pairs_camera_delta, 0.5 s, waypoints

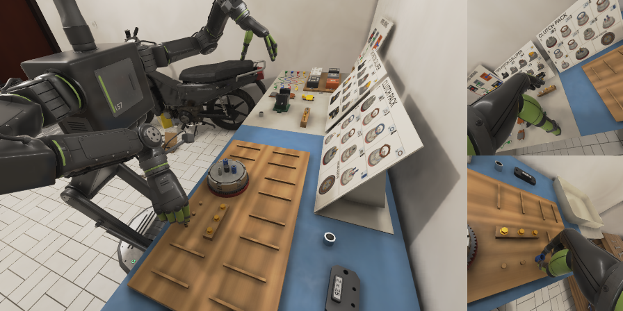R -131 162 551, 8 80 60, 53 48 -70, 3, tips 15 33 124, 16 58 125, 7 43 70, -10 40 62, -21 39 56. L 92 -373 799, 6 80 60, -97 -9 23, 96, tips 15 12 123, 21 -106 124, 4 -106 125, -13 -107 122, -28 -104 102. Base. Camera 505, -7 -80 -60

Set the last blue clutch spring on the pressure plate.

R: position x=+43 y=-96 z=+24 rotation rx=-0.2 ry=-0.2 rz=+0.0 grip=-3 thumb thumb_x=+1 thumb_y=+8 thumb_z=-2 index index_x=+2 index_y=-10 index_z=-4 middle middle_x=+0 middle_y=+0 middle_z=-6 ring ring_x=+0 ring_y=+0 ring_z=-4 little little_x=+0 little_y=+1 little_z=-4 | L: position x=+0 y=+0 z=+0 rotation rx=+0.0 ry=+0.1 rz=-0.1 | base forward=+0 left=+0 turn_left=+0.0
